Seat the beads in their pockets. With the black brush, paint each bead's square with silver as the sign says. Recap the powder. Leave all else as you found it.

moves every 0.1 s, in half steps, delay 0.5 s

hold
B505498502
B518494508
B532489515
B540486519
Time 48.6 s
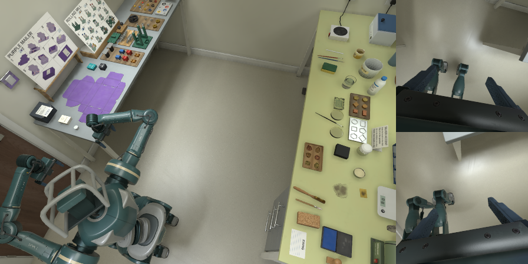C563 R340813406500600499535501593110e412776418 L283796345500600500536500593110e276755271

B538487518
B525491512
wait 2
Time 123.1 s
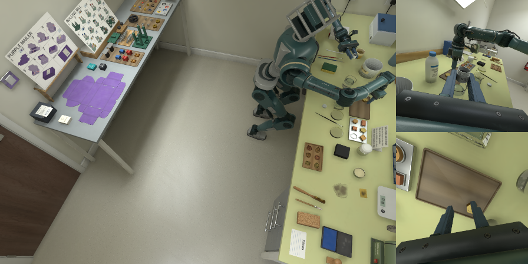C563 R753839473500600500477500597038e687779440 L736805531510506401400500490024e713792659

hold
R500510500
R500520500
R499528502
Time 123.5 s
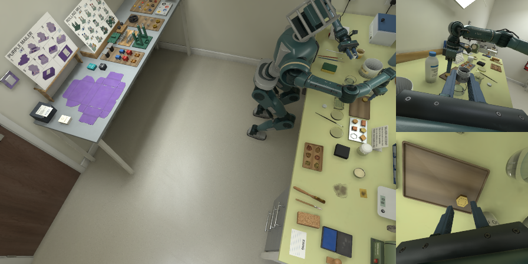C563 R755839476500600500482500598038e688780442 L736805531510506401400500490024e713792659

R500532503
R502528501
R501520498
R500512500
hold
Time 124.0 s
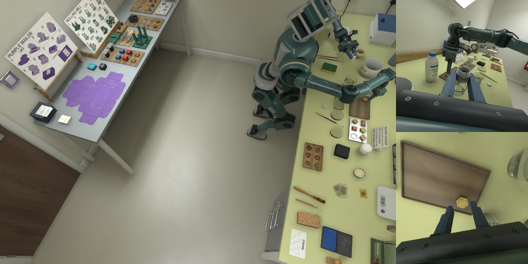C563 R755842476500600500482500598038e689781442 L736805531510506401400500490024e713792659

hold
R500498500500500500496
hold
R500500500500500500496
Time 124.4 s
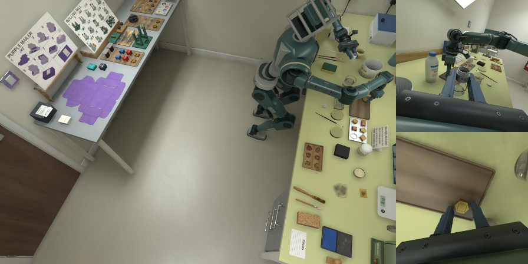C563 R755848476500600500482500598038e689784442 L736805531510506401400500490024e713792659

R500500500500500500496
R500500500500500500496
R500500500500500500496
R500500500500500500496
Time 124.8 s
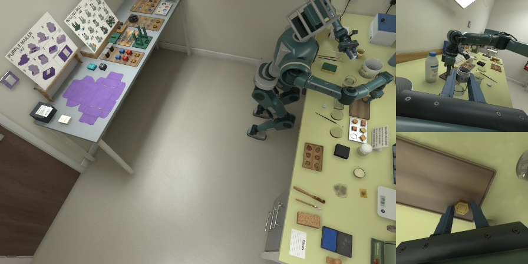C563 R755848476500600500482500598035e689784442 L736805531510506401400500490024e713792659

hold
R500500500500500500496
hold
hold
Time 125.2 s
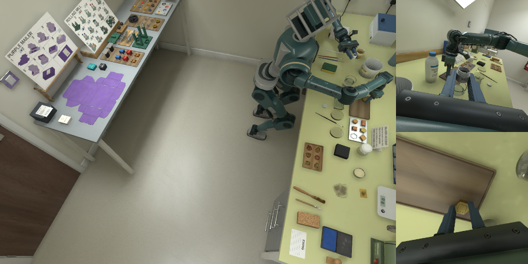C563 R755848476500600500482500598028e689784442 L736805531510506401400500490024e713792659

R500486500500500500505
R498470496
R492452481
R483444461
R472458429
R463482409
R461494405
R465494416500502500500
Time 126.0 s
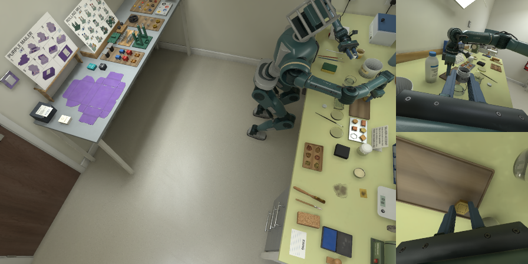C563 R755845476500600500482500598028e689782442 L736805531510506401400500490024e713792659

R476494437
R486496460
R494498482
hold
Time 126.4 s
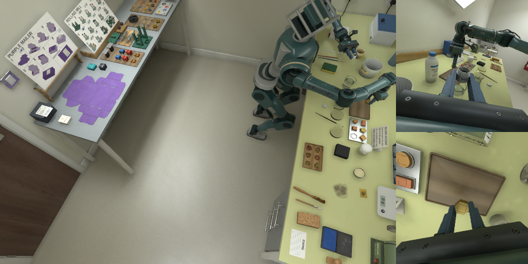C563 R749836460500600500482500598028e677779431 L736806531510506401400500490024e713792659

hold
hold
B500499500
B498495500
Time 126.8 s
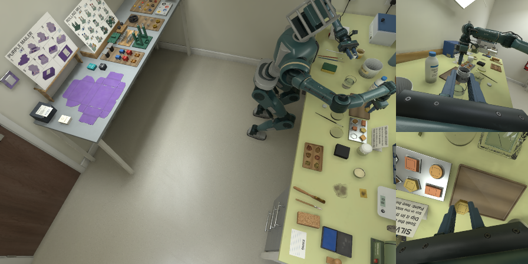C563 R744835448500600500482500598028e671779426 L736805531510506401400500490024e713792659

B497489500
B495483500
B494477500
B492473500
B491470499
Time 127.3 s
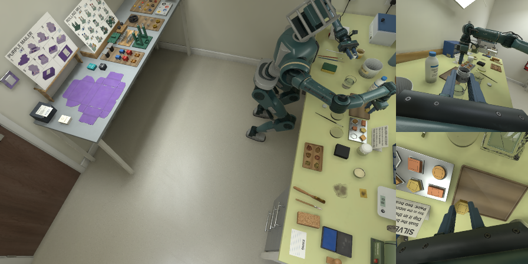C563 R744835447500600500482500598028e671779426 L736806531510506401400500490024e712792658

B490467499
B490465500
B490465500
B490465500
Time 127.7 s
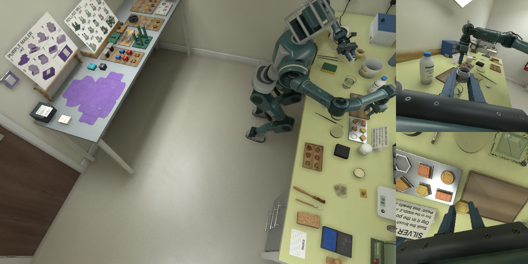C563 R739835440500600500482500598028e665779418 L731805524510506401400500490024e707792650

B491466500
B491469500
B492472499
B493477499
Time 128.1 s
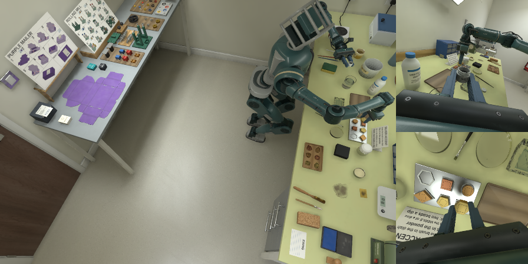C563 R730835428500600500483500598028e656779405 L722805511510506401400500490024e698792637

B495481500
B496487500
B498493500
hold
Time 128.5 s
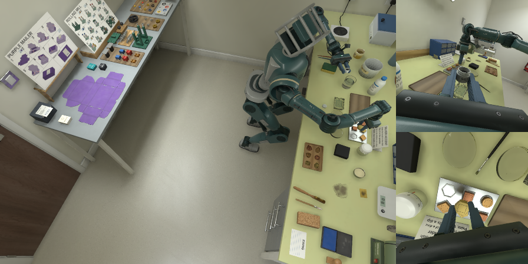C563 R721835415500600500483500598028e648779393 L713805499510506401400500490024e690792625

hold
R502512501
R502524504
R502536504500498500500
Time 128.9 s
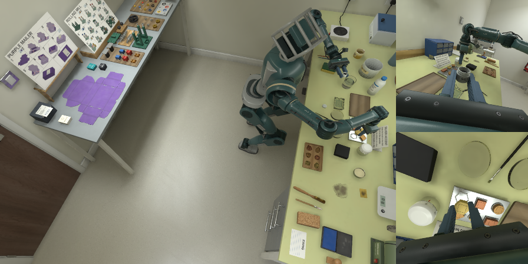C563 R716835409500600500483500599028e644779388 L708805493510506401400500490024e686792620

R502540504
R503532502
R502520501
R500514500
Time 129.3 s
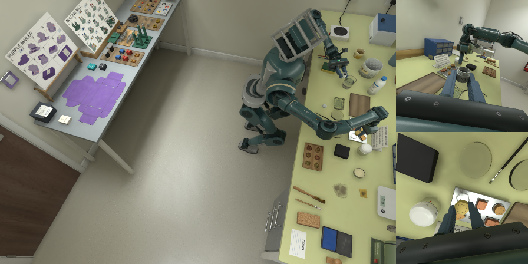C563 R717837409500600500483500599028e644780388 L708805493510506401400500490024e686792620

R500510500
hold
hold
R500504500
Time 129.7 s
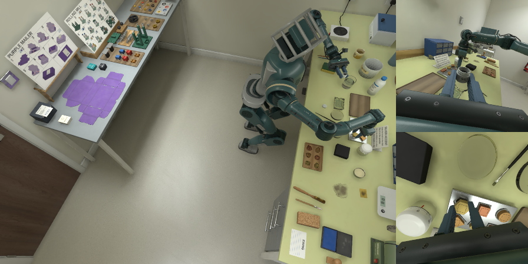C563 R717844410500600500482500598028e645783388 L708805493510506401400500490024e686792620

R500502500
R500500500
R500500500
R500502500
hold
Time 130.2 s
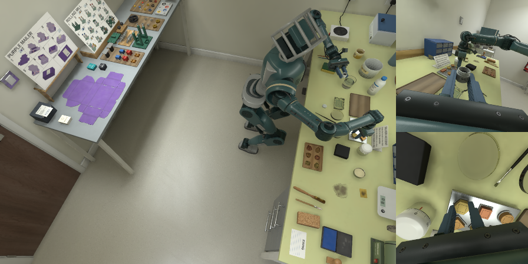C563 R717845410500600500482500598028e645784388 L708805493510506401400500490024e686792620

hold
R500500500500500500510
R500500500500500500507
hold
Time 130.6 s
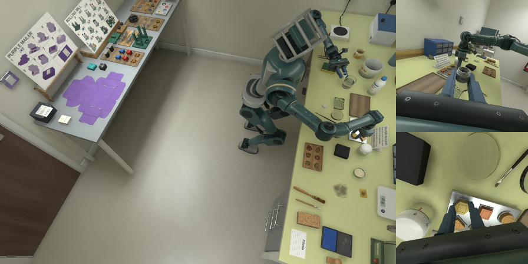C563 R717846410500600500482500598028e645784388 L708805493510506401400500490024e686792620

hold
R500498500
R500488500
R500474500500500500496
R498452503498502499500
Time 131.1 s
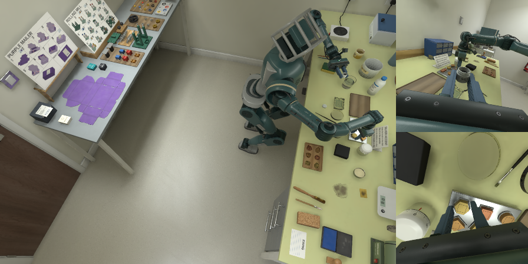C563 R717846410500600500482500598035e645784388 L708805493510506401400500490024e686792620

R494440508497506495496
R485460519496514486500
R478490528496522479496
R473506534494526475500
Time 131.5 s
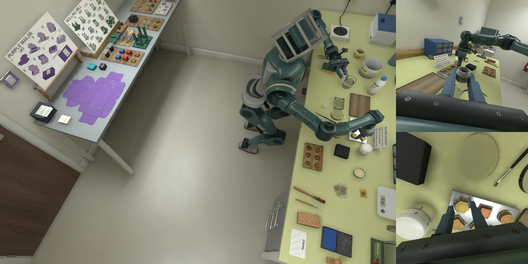C563 R717843410500600500482500598031e645783388 L708805492510506401400500490024e686792620

R471506536494526475496
R471506536494526475500
R473506534494526475495
R473506534494526475500e488494496
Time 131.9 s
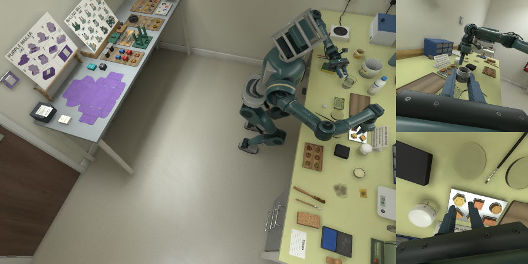C563 R714835413510599497492504600023e640779385 L708806493510506401400500490024e686792620

R473506534494526475500
R474506536494526475500
R473508534496526476500
R471506536496526476500
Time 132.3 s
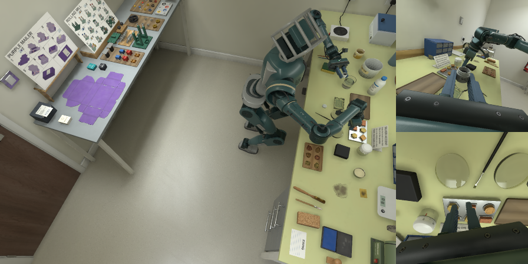C563 R708836421527596488513509599014e633779382 L708805492510506401400500490024e686792620

R473506534494528475500
R474506536493528477500
R474506536493526477500
R475506531496524476500e551506535
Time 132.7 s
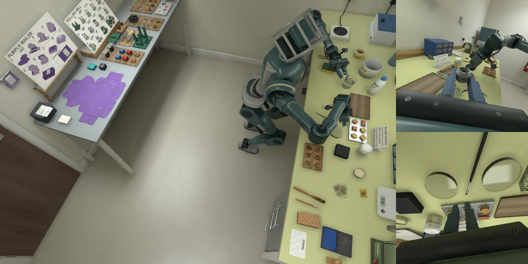C563 R702837428540589479531509595014e633778382 L708805492510506401400500490024e686791620

R478506528496522479500
R484502520497516485500
R490502513499508492500e524494524
R496502505500504497500
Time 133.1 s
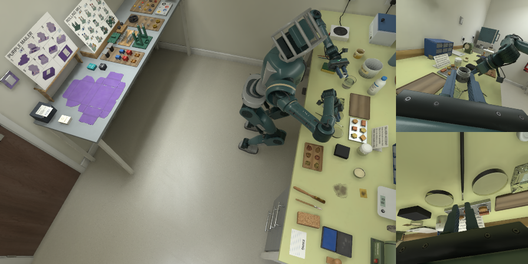C563 R695839437551578464553505585014e643781387 L708805492510506401400500490024e686791620

hold
R500500500
hold
hold
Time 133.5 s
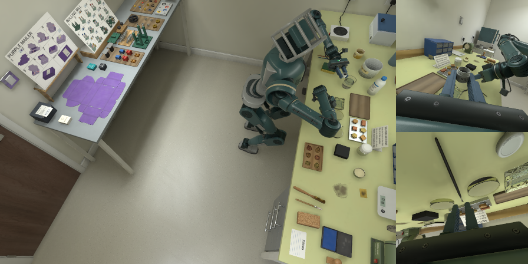C563 R692839441555571456563500578014e651781393 L708806492510506401400500490024e686792620

hold
R505504494
R513510487
R522518479
R527524476500498500500
R521526481
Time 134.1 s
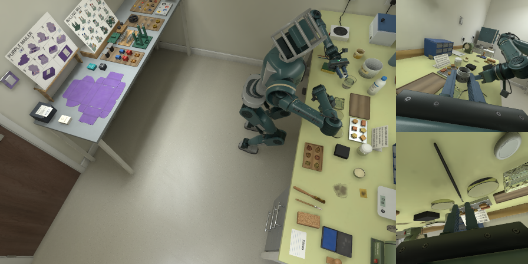C563 R692839441555571455563500577014e652781394 L708806493510506401400500490024e686792620

R510524490
R505520497
R501518498
hold
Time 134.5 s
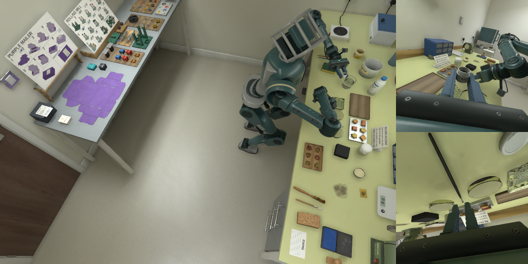C563 R695842438555571455563500577014e649782391 L708806493510506401400500490024e686792620

hold
hold
R500502500
R500504500
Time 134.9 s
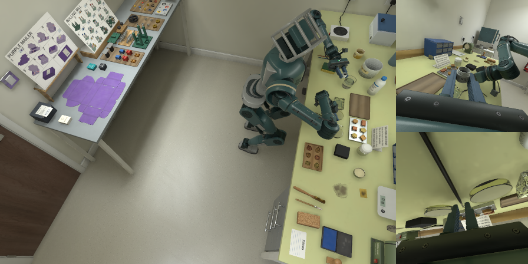C563 R697847436555571456563500578014e649785391 L708805493510506401400500490024e686792620

R500506500
R500506500
R500500500
hold
hold
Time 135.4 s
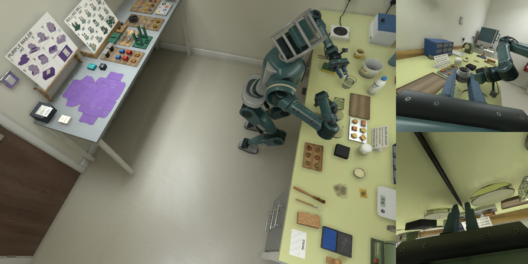C563 R697848436555571456563500578014e649786391 L708805493510506401400500490024e686792620

hold
hold
hold
R500500500500500500486
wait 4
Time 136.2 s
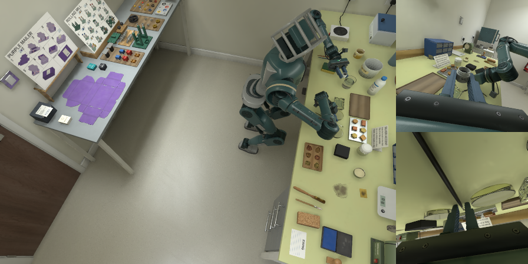C563 R697849436555571456563500578014e649786391 L708806493510506401400500490024e686792620

hold
R500486500502500501500
R500470500505500507500
R502448501511502512500
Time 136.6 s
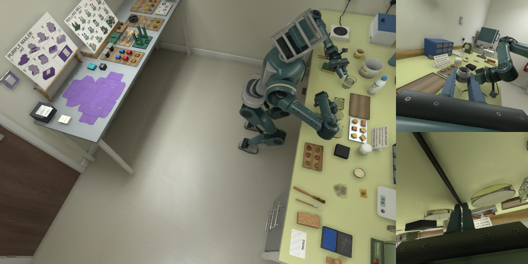C563 R697849436555571456563500578005e649786391 L708805493510506401400500490024e686792620

R503432505518504516500
R505446517524510514500
R508472529530518511500
R511486534531520509500
R511490534531520509500e509498507
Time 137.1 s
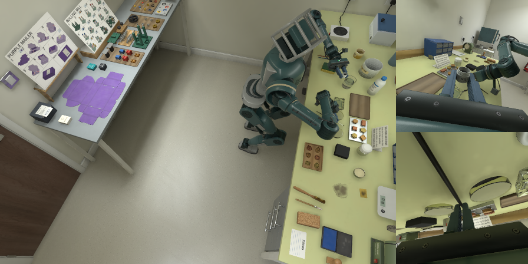C563 R697842436551575459563499578005e647782390 L708805492510506401400500490024e686792620

R509490530531520509500e506500505
R512490530532520508500e505504504
R512490530532520508500
R512490530532522508500
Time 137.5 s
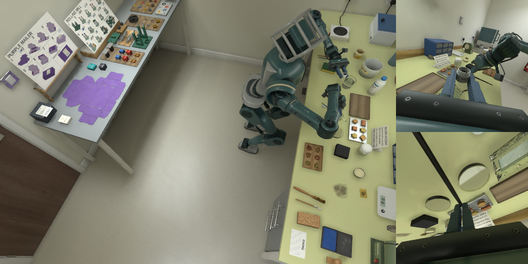C563 R699834442540587471572490569005e646779390 L708806493510506401400500490024e686792620

R512492527529520508500
R510492526529520508500
R510492526531520509500
R511492524532520508500
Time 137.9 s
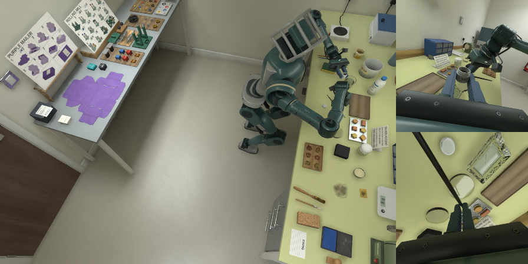C563 R702832448530595487583481553005e647780390 L708806493510506401400500490024e686792620

R511492524532522508500
R510494523531522509500
R511494522531520509500
R509494520532520508500
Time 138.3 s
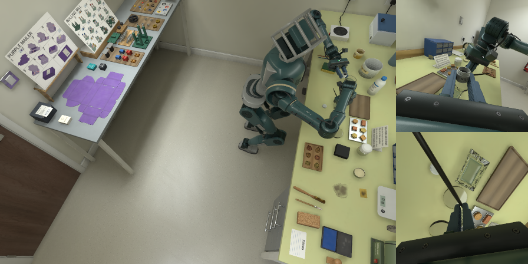C563 R704830454523597505591477534005e648782391 L708805493510506401400500490024e686792620

R509494520532520508500
R509496520531520509500
R511496522531522509500
R509498520532522508500
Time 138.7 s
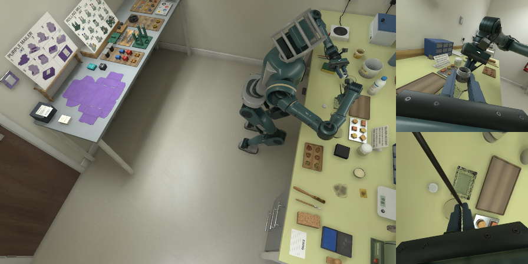C563 R706828460519595525597478513005e647786390 L708805493510506401400500490024e686792620

R508498519532520508500
R506498518531520509500
R506500518529520508500
R508504516528518507500
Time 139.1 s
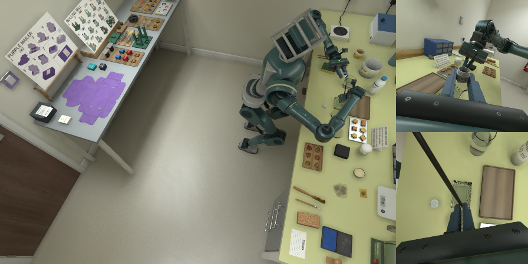C563 R709827464518588544598484492005e646791388 L708806493510506401400500490024e686792620

R506520512522514505500
R502536507513508503500
R500540503
R500532500
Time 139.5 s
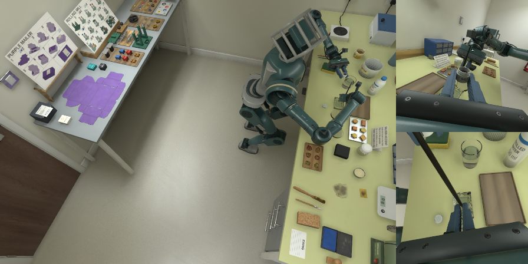C563 R710826468521577560596494474005e643797387 L708805493510506401400500490024e686792620

R500520500
hold
hold
hold
